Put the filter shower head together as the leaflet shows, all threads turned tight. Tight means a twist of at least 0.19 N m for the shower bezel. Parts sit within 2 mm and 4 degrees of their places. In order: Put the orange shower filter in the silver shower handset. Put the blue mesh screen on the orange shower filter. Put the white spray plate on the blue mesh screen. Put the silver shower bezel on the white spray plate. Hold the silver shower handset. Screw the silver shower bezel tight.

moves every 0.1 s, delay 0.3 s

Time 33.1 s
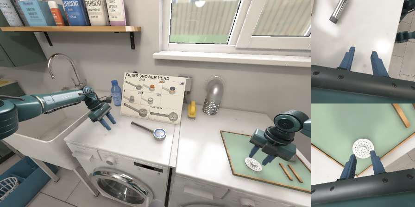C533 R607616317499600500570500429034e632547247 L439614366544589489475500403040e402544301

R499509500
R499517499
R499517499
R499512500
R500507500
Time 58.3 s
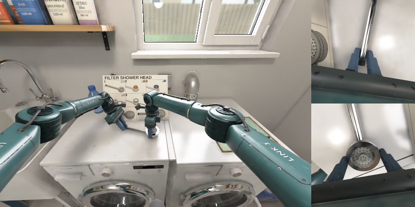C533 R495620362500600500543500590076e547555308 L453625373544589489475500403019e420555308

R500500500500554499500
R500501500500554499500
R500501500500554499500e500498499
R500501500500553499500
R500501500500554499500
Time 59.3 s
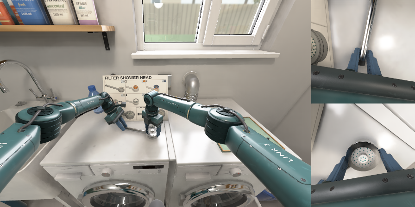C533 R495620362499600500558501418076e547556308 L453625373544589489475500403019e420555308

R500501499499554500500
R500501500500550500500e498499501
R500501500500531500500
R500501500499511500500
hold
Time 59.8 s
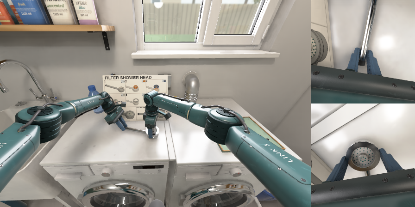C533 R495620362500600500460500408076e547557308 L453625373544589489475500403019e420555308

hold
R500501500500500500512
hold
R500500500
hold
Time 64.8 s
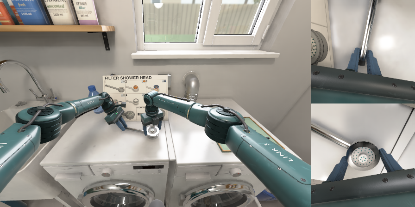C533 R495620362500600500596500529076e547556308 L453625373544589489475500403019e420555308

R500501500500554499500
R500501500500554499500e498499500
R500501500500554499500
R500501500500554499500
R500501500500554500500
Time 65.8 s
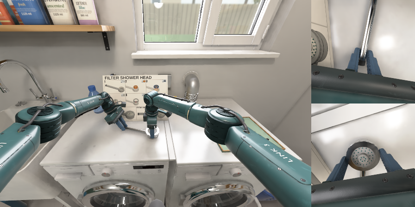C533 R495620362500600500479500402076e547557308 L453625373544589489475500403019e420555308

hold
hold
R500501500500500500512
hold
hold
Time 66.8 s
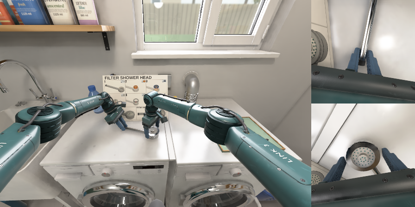C533 R495621362500600500450500413088e547558308 L453625373544589489475500403019e420555308

R500499500499449500500
R500500500500449501500e501497501
R500501500500449501500
R500500500500449500500
R499500500500449500500
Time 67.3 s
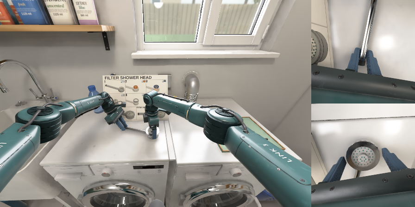C533 R495621362500600500540500409088e547557308 L453625373544589489475500403019e420555308

R500499500500448500500
R501500500500448500500e501497501
R500500500500449501500
R500499500500449501500
R500500500500449500500
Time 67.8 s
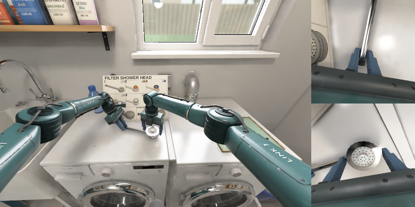C533 R495621362500600500599500484088e547556308 L453625373544589489475500403019e420555308

R500501500500450500500
R500500500500449500500e498497501
R500500500500449500500
R500500500500449500500
R500500499500449500500
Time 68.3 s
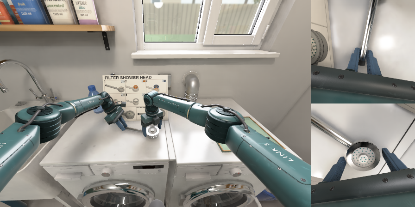C533 R495621362500600500569500573088e547556308 L453625373544589489475500403019e420555308

R500500500500449500500
R500500500500449500500e500497500
R500500500500449500500
R500499500500450500500
R500500500500450500500
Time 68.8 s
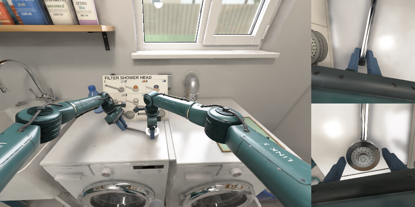C533 R495620362500600500468500595088e547556308 L453625373544589489475500403019e420555308

R500500500500462500485
R500500500500481500500
R500500500500494500500
hold
hold
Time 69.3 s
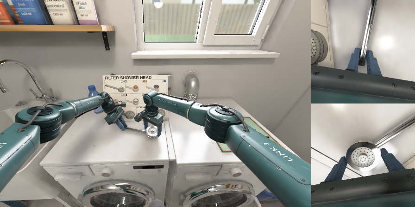C533 R495620362500600500418500557076e546556308 L453625373544589489475500403019e420555308

R500500500500500500495
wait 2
R500500500500521500500e500497500
R500501500500543500500
R500501500500549500500
R500501500500549500500
R500501500500549500500e501500500
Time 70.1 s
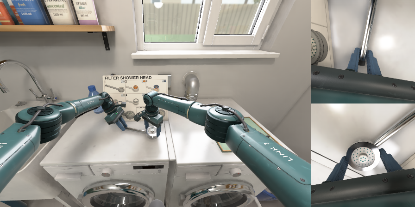C533 R495621362500600500439500579076e546556308 L453626373544589489475500403019e420555308

R500501500500550500500
R500501500500550499500
R500501500500549499500
R500501500500549500500e501499500
R500501500500550500500
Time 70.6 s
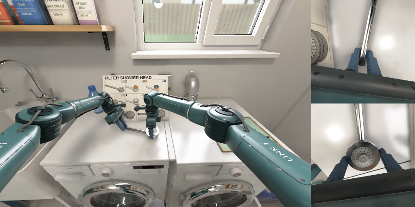C533 R495621362500600500529500596076e546556308 L453625373544589489475500403019e420555308

R500501500500550499500
R500501500500550499500
R500501500500549500500e500499501
R500501500501549499500
R500501500501550499500
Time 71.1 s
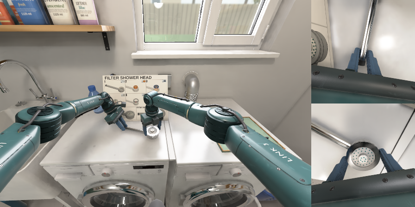C533 R495621362500600499595500532076e546557308 L453625373544589489475500403019e420555308

R500501500500550499500
R500501500500549499500
R500501500500549499500e498498500
R500501499500549499500
R500501499499549499500
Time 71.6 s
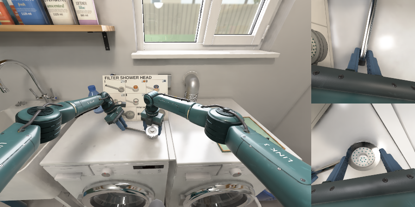C533 R495621362499600500575501434076e547557308 L453625373544589489475500403019e420555308

R500501500499543499500
R500501500499535499500
R500501500500526500500
R500501500500518500500
R500501500499510500500
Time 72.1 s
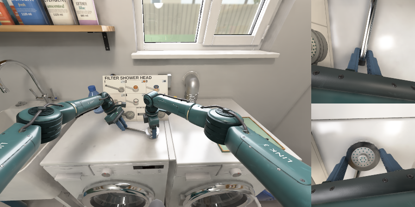C533 R495621362500600500512500401076e546557308 L453626373544589489475500403019e421555308

hold
hold
R500500500500500500500
hold
hold
hold
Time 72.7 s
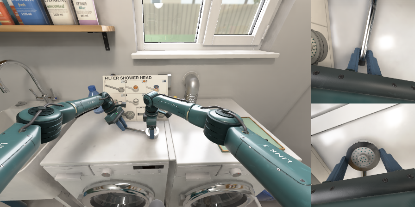C533 R495621362500600500496500400076e547558308 L453625373544589489475500403019e421555308

R500500500500500500516 L500499500500500500522
hold
hold
hold
R500499500
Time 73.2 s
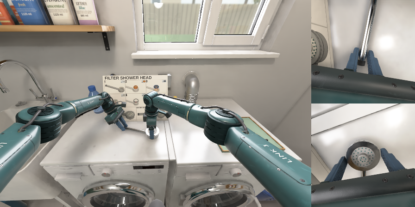C533 R495621362500600501496501400092e547558308 L454625373544589489475500403036e420555308

R500491500499501500500 L496492500
R500480499 L492481501
R499467495500501500500 L489469498
R500457491 L489460494
R501457488 L492459490
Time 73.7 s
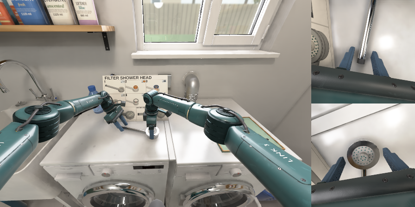C533 R495617362500600500495500400092e547556308 L452621373544589489475500403041e418552307

R501463487e513482502 L496464487
R500473489e509485501 L498474489
R500481492e505488501 L499482492
R500491495e503496500 L500491495
R500497499e502500499
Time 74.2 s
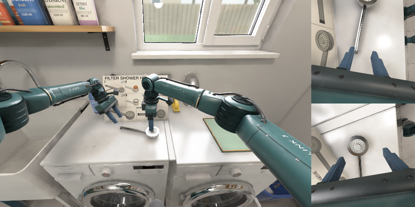C533 R495596356500600500494500400092e554547310 L448602368544589489475501403041e406540303

Re500499500 L500500500
R500500500
hold
hold
hold
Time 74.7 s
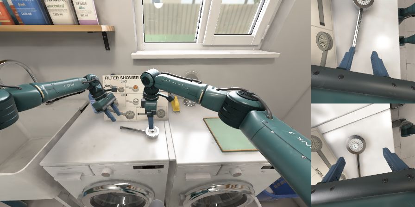C533 R495593355501600500494500400092e555544310 L448598367544589489475500403041e404538302

hold
hold
hold
hold
hold
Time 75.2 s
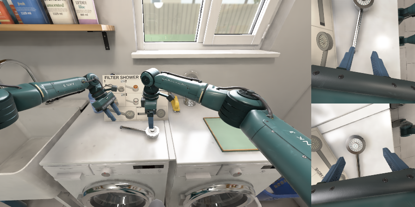C533 R495593355501600500494500400092e555544310 L448598367544589489475500403041e404538302

hold
hold
hold
hold
hold
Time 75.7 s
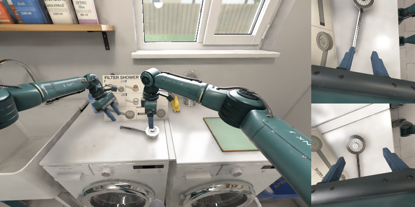C533 R495593355501600500494500400092e555544310 L448598367544589489475500403041e404538302

done
